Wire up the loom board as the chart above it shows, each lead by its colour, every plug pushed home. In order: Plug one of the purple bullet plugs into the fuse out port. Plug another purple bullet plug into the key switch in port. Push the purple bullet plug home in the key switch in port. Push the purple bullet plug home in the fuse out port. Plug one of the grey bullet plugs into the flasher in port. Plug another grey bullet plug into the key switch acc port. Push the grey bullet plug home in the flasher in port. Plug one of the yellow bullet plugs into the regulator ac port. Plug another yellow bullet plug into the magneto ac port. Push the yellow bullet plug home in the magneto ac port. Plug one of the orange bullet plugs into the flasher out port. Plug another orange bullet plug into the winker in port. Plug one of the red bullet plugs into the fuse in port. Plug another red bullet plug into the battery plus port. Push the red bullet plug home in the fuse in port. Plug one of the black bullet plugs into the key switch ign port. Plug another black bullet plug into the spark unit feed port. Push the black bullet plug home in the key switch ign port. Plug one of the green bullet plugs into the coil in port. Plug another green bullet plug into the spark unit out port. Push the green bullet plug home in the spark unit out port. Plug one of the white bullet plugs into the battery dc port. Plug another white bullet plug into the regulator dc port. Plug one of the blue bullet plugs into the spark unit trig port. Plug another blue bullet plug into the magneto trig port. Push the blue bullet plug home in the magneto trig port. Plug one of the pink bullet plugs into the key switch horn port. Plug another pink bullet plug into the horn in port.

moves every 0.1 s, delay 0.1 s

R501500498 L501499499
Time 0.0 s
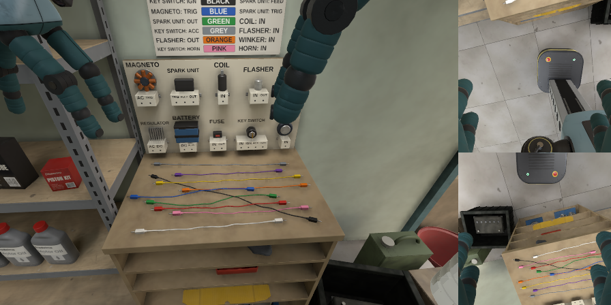C534 R523513280500600500401500517112t519434631i519566631m481566631r481434631e576496240 L448527305500600500599500483112t519566631i519434631m481434631r481566631e403504252 E510534

R501497498 L501497499
R501492499e500492500 L501492498e500492500
R500484499e500484500 L500484498e499484500
R500476499e500476501 L500475498e500476500
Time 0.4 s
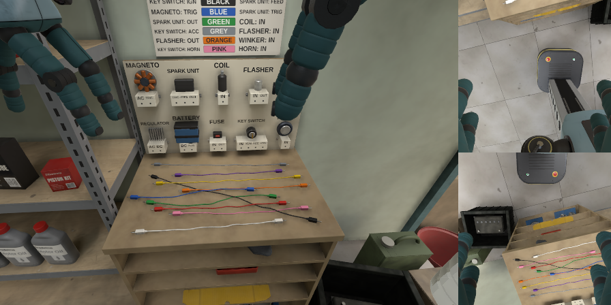C534 R523513280500600500401500517112t519434631i519566631m481566631r481434631e576497240 L448527305500600500599500483112t519566631i519434631m481434631r481566631e403504252 E510534

R500469498e498474501 L500469498e502473501
R501468498e497473500 L501468498e503472501
R501470498e497473499 L501470499e502473501
R501474499e500474500 L501473499e501473500
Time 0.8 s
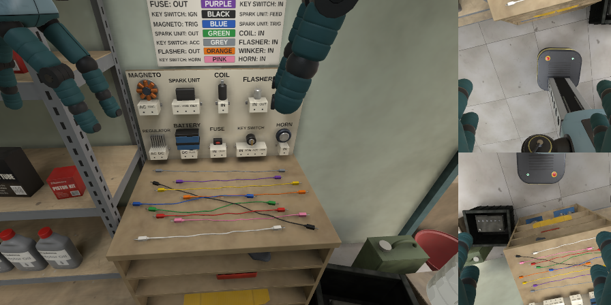C534 R523512280500600500401500517112t519434631i519566631m481566631r481434631e575497240 L448526305500600500599500483112t519566631i519434631m481434631r481566631e403505252 E510534

R501474499e500474501 L501474499e500474500
R501474498e500474500 L501474498e500474500
R500474498e500474500 L501474498e500474500
R500475498e501475502 L500474498e500474500
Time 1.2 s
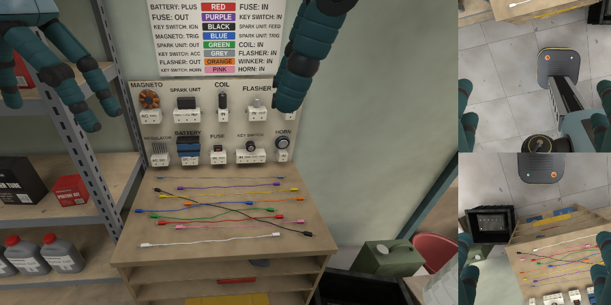C534 R523512280500600500401500517112t519434631i519566631m481566631r481434631e575497240 L448526305500600500599500483112t519566631i519434631m481434631r481566631e403505252 E510534

R500479498e503475501 L500478499e498475500
R501486499e504481500 L501486499e497482500
R501493499
hold
